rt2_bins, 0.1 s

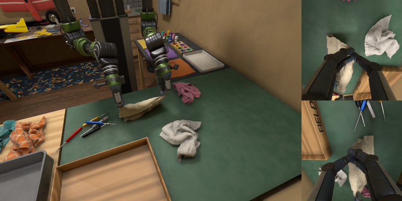R 515 -73 150, 17 0 -99, -99 0 -17, 0, tips 0 -1 143, 12 -2 146, -12 -1 146. L 513 152 150, 17 0 -99, 98 14 17, 0, tips 0 5 146, 12 -2 147, -12 -4 147. Base. Camera 986 -65 600, -68 21 -70, 32 95 -4

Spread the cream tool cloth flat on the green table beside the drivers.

0 131 128 140 128 122 128 255 128 128 128 128 128 128 128 128 128 131 128 140 128 122 128 255 128 128 128 128 128 128 128 128 128 128 128 128
